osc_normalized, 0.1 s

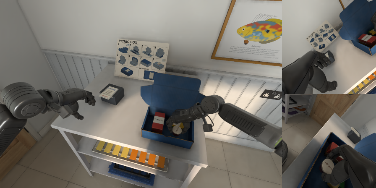R 472 -126 932, 0 0 -100, 18 98 0, 35, tips 15 18 124, 23 69 126, 6 68 125, -10 43 55, -22 42 51. L 419 262 1094, 20 -7 -98, -93 30 -21, 54, tips 15 -12 124, 21 -81 125, 4 -81 125, -12 -82 121, -28 -84 109. Base. Head 6 41. Camera 76 9 1492, 76 7 -65, 10 -100 0

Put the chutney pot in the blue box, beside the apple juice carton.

[0.001, -0.001, -0.069, 0.000, 0.000, 0.000, 0.60, 0.000, 0.000, 0.000, 0.000, 0.000, 0.000, 0.000, 0.000, 0.000, 0.000, 0.000, 0.000, 0.000, 0.000, 0.000, 0.000, 0.000, 0.000, 0.000, 0.000, 0.000, -0.13, 0.000, 0.000, 0.000, 0.000, 0.000, 0.000, 0.000, 0.000, 0.000, 0.000, 0.000, 0.000, 0.000, 0.000, 0.000, 0.000, 0.000, 0.000, 0.000, 0.000]
